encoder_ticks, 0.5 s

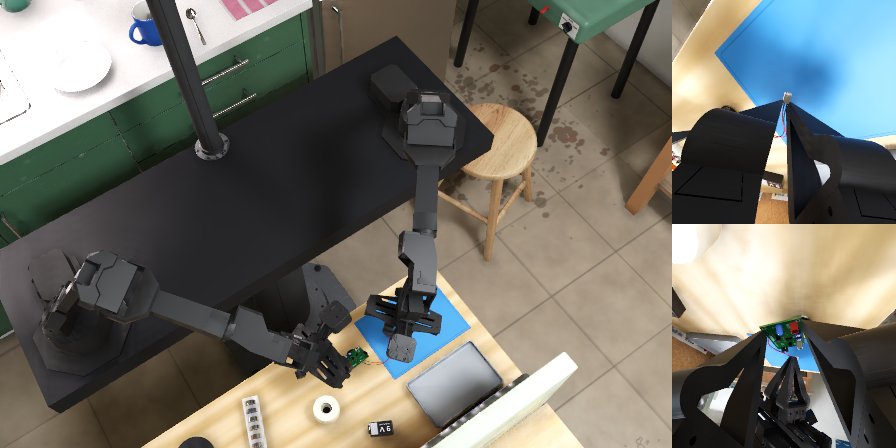R joints 41 32 79 22 42 -73, 466 -45 42, 19 50 -84, -95 -11 -28, 34. L joints 40 43 58 14 71 -10, 470 69 29, -4 -27 -96, 72 66 -22, 5. Camera 821 -232 1362, -42 23 -88, 55 83 -4
2517,2412,2951,2304,2520,1218,34,2498,2533,2707,2213,2861,1930,5

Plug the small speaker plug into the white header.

2517,2412,2951,2304,2520,1218,29,2454,2454,2876,2396,2751,1492,0
